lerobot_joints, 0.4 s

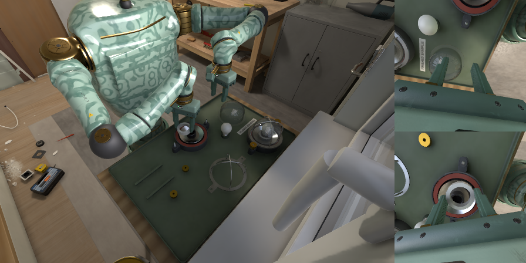R joints 79 14 -79 117 127 -141 -140, 363 -26 100, 6 -9 -99, -92 -38 -2, 53. L joints 102 46 -92 130 127 -109 28, 370 164 147, 0 0 -100, -100 1 0, 45. Torso joints 306. Base. Camera 758 -354 649, -47 47 -75, 71 70 0
{"right_j1.pos": 78.7, "right_j2.pos": 14.1, "right_j3.pos": -78.8, "right_j4.pos": 116.8, "right_j5.pos": 127.1, "right_j6.pos": -140.9, "right_j7.pos": -139.6, "right_grip.pos": 48, "left_j1.pos": 102.0, "left_j2.pos": 46.0, "left_j3.pos": -91.6, "left_j4.pos": 130.0, "left_j5.pos": 127.2, "left_j6.pos": -108.5, "left_j7.pos": 28.4, "left_grip.pos": 41, "t1.pos": 305.7, "forward.pos": 0.0, "left.pos": 0.0, "turn_left.pos": 0.0}

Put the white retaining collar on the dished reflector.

{"right_j1.pos": 75.5, "right_j2.pos": 7.6, "right_j3.pos": -77.9, "right_j4.pos": 111.1, "right_j5.pos": 125.8, "right_j6.pos": -147.1, "right_j7.pos": -155.6, "right_grip.pos": 42, "left_j1.pos": 101.9, "left_j2.pos": 46.0, "left_j3.pos": -91.6, "left_j4.pos": 130.0, "left_j5.pos": 127.1, "left_j6.pos": -108.4, "left_j7.pos": 28.3, "left_grip.pos": 41, "t1.pos": 306.2, "forward.pos": -0.1, "left.pos": 0.2, "turn_left.pos": 0.0}
